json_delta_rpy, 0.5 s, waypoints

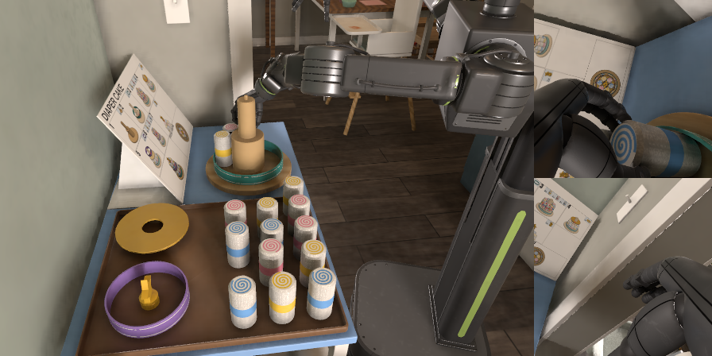R 477 -251 1174, 26 0 -97, 97 0 26, 81, tips 13 -10 103, 18 89 104, 3 89 105, -11 90 102, -24 88 86. L 618 -27 912, 11 23 -97, -94 35 -2, 42, tips 12 -12 104, 20 -66 105, 5 -67 105, -9 -35 47, -18 -35 43. Base. Camera 331 941 1447, 19 -79 -59, -97 -23 0

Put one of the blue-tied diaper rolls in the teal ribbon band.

{"right": {"position": {"x": 0.1, "y": -0.2, "z": -0.1}}, "left": {"position": {"x": 0.5, "y": 0.3, "z": 4.9}, "grip": 0.59, "thumb": {"thumb_x": -0.2, "thumb_y": 3.3, "thumb_z": 0.1}, "index": {"index_x": 0.3, "index_y": -3.5, "index_z": 0.0}, "middle": {"middle_x": 0.0, "middle_y": -3.1, "middle_z": 0.1}, "ring": {"ring_x": 0.3, "ring_y": 0.3, "ring_z": 0.2}, "little": {"little_x": 0.4, "little_y": 0.4, "little_z": 0.3}}, "base": {"forward": -0.1, "left": 0.1, "turn_left": 0.0}}
